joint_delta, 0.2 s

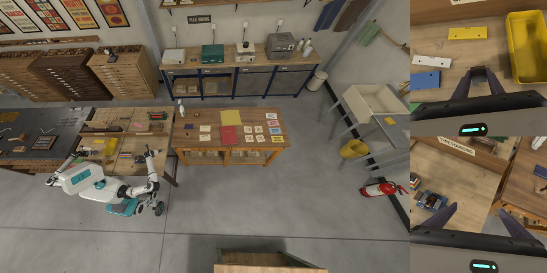R joints -22 120 34 110 -67 57 11, 508 -296 182, 47 22 -86, 42 -91 0, 128. L joints 84 101 -84 112 -102 63 27, 432 543 38, 48 12 -87, 23 -97 0, 44. Torso joints 313. Base. Camera -9 -1036 1601, 48 14 -86, 18 -98 -6

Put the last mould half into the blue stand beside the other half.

R501499500501499500500500 L521500556499531569485488 B500500500
